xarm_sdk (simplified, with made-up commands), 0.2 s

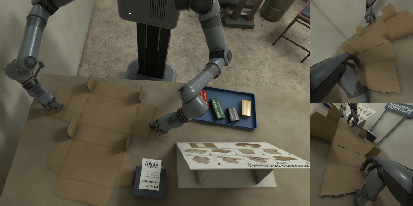R 558 -339 9, 6 10 -99, 52 85 11, 37, tips 14 9 112, 27 81 113, 6 44 75, -13 41 67. L 554 176 10, 6 -10 -99, -53 84 -12, 38, tips 16 -8 113, 27 -81 113, 6 -44 75, -13 -40 67. Base. Camera 870 168 921, -43 -5 -90, -21 98 5
right.set_servo_cartesian([557.9, -339.5, 9.5, 173.5, 0.1, 148.7])
right.set_gripper_position(327)
right.move_thumb(14.3, 8.9, 112.5)
right.move_index(27.0, 81.0, 112.9)
right.move_middle(5.6, 43.6, 75.1)
right.move_ring(-13.1, 40.5, 66.5)
left.set_servo_cartesian([553.9, 176.3, 10.1, -173.4, -0.1, -147.7])
left.set_gripper_position(333)
left.move_thumb(15.9, -8.0, 113.0)
left.move_index(27.0, -80.6, 113.1)
left.move_middle(5.6, -43.6, 74.6)
left.move_ring(-13.1, -40.2, 66.9)
base.move(0.0, 0.0, 0.0)

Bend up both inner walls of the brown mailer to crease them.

right.set_servo_cartesian([559.4, -341.5, 8.2, 173.1, -0.3, 148.5])
right.set_gripper_position(307)
right.move_thumb(18.0, 11.5, 111.8)
right.move_index(27.6, 80.9, 112.9)
right.move_middle(5.6, 43.9, 74.5)
right.move_ring(-13.2, 40.5, 66.6)
left.set_servo_cartesian([554.4, 177.4, 8.4, -173.3, -0.2, -147.7])
left.set_gripper_position(295)
left.move_thumb(18.4, -12.6, 112.0)
left.move_index(27.4, -80.7, 113.1)
left.move_middle(5.6, -43.6, 74.7)
left.move_ring(-13.2, -40.6, 67.1)
